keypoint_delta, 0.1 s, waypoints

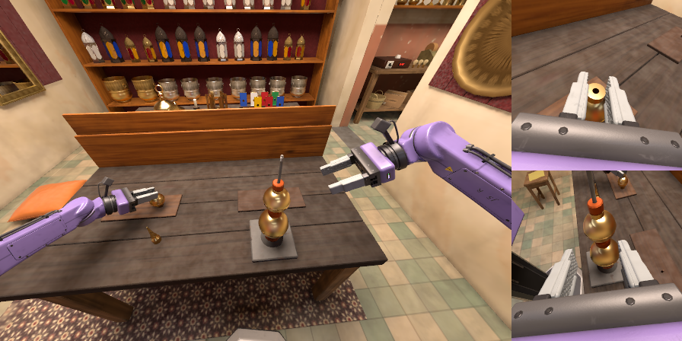R 189 302 312, -87 50 -2, -2 0 100, 57. L -421 530 463, 65 34 68, 72 0 -69, 25. Base. Head 4 41. Camera 623, 0 66 75, 100 0 0

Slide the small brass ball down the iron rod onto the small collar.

R500500500500500500500500500 L504457498482500518518500483 B500500501 E495500
